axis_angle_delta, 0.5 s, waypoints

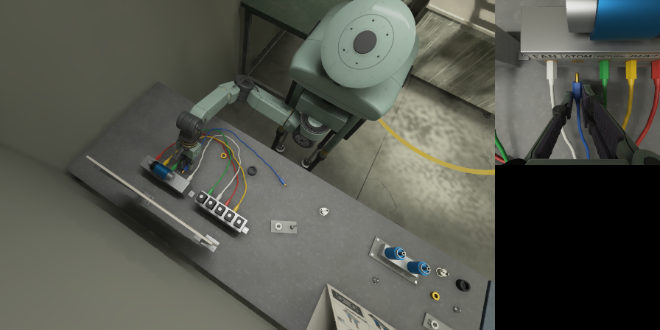R 645 -363 50, 31 0 -95, 0 -100 0, 14. Base. Camera 835 -5 968, -34 -15 -93, -54 84 7

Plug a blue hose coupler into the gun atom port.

position: 0.6 0.0 0.4; rotation: -0.03 0.99 -0.11 5.0; gripper: 0.0
base: 0.0 0.0 0.0
